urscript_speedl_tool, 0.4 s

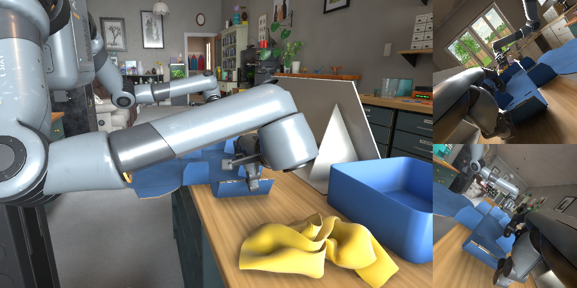R 65 227 566, -6 87 49, -12 -49 86, 27, tips 17 16 107, 27 75 109, 6 44 75, -13 40 66. L 0 227 973, 10 87 -48, -17 50 85, 21, tips 17 -22 105, 27 -75 109, 6 -44 75, -13 -40 66. Base. Camera 1096, 0 27 96, 100 1 0

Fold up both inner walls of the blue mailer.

speedl(in_tool([0.000, 0.000, 0.000, 0.00, 0.00, 0.00]), a=5) # right
rq_move(177) # right
set_thumb([0.003, 0.000, 0.003]) # right
set_index([0.000, 0.000, 0.000]) # right
set_middle([0.000, 0.000, 0.000]) # right
set_ring([0.000, 0.000, 0.000]) # right
speedl(in_tool([0.000, 0.000, 0.000, 0.00, 0.00, 0.00]), a=5) # left
rq_move(179) # left
set_thumb([0.001, 0.007, 0.005]) # left
set_index([0.000, 0.000, 0.000]) # left
set_middle([0.000, 0.000, 0.000]) # left
set_ring([0.000, 0.000, 0.000]) # left
set_base([0.000, 0.000, 0.000])
